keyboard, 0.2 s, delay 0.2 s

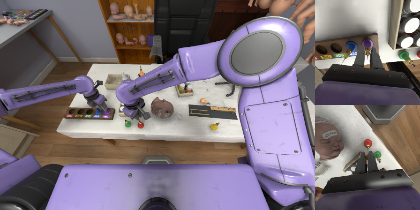R -105 509 245, 0 100 0, -56 0 -83, 10. L -338 568 333, 0 100 -1, 94 -1 -34, 20. Base. Head 0 58. Camera 652, 0 85 53, 100 0 0

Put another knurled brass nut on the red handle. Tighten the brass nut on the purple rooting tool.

R> x10
